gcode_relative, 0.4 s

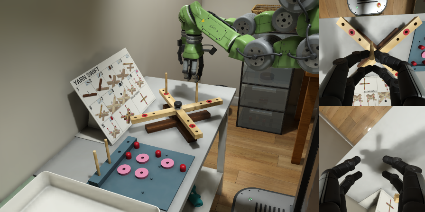R 557 -333 140, 0 0 -100, -72 70 0, 45, tips 19 -30 147, 18 30 147, -18 30 146, -18 -30 146. L 430 11 219, 1 1 -100, 12 99 1, 5, tips 19 10 146, 18 -11 146, -18 -4 146, -18 7 146. Base. Camera 143 1050 703, 34 -80 -49, -93 -36 -5

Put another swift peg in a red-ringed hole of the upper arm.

T1 G91 G1 X-0.1 Y-0.3 Z-0.1 A0.0 B0.0 C0.0 S44.8
T2 G91 G1 X-37.5 Y-58.1 Z-4.2 A0.0 B0.0 C0.0 S0.0
